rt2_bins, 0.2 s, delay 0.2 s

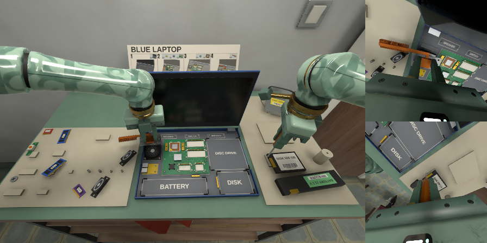R 413 -276 138, 0 -1 -100, 94 -35 0, 17. L 485 106 71, -1 0 -100, 15 -99 0, 25. Base. Head -1 47. Camera 151 -1 509, 68 -1 -74, -1 -100 0

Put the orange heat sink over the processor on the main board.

0 128 128 128 128 128 128 221 128 109 119 127 128 124 255 128 128 128 128 128
